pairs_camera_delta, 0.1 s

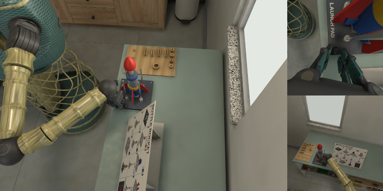R -135 44 1340, 12 33 94, 90 35 -24, 27. Base. Camera 1236, -6 -47 -88

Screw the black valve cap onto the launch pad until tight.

position x=+6 y=+0 z=-1 rotation rx=-1.5 ry=-11.0 rz=-21.7 | base forward=+0 left=+0 turn_left=+0.0
